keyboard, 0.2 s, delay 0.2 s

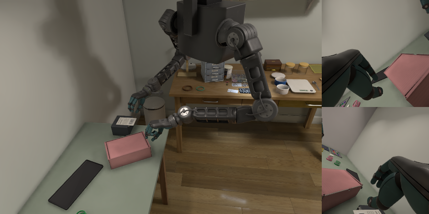R -217 760 1116, -41 77 -49, -54 -64 -55, 30, tips 15 24 124, 24 69 125, 6 69 125, -10 40 66. L -112 766 868, -50 84 -21, 86 51 1, 9, tips 15 -30 125, 16 -64 125, 6 -44 74, -10 -40 66. Base. Camera 925, -4 55 83, 100 7 0

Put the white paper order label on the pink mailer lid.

R> a3 f11 s6 e8 l1 x1
